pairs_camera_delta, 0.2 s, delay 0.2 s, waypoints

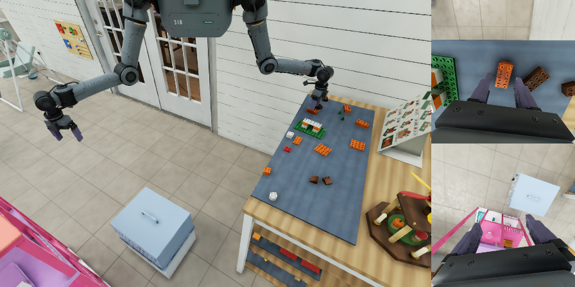R -708 -28 1045, 2 72 70, 100 4 -7, 94. L 611 -234 1337, 2 72 70, 66 -53 53, 49. Base. Camera 1698, -2 -72 -70

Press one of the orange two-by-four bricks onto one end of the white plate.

R: position x=+0 y=+0 z=+0 | L: position x=+3 y=+19 z=+21 | base forward=+0 left=+0 turn_left=+0.0
